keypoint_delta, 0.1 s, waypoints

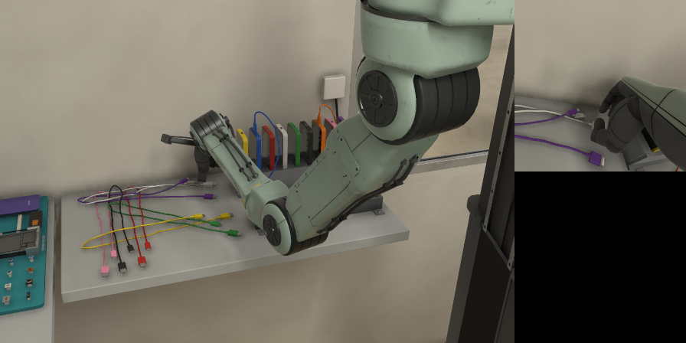R -140 724 1349, -14 97 20, 16 -18 97, 4, tips 22 39 129, 24 73 130, 8 52 90, -13 48 80. Camera 1612, 0 47 88, 100 1 0

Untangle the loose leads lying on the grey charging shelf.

R500500506510503486514503495t500499500i500500499m500500500r500500500
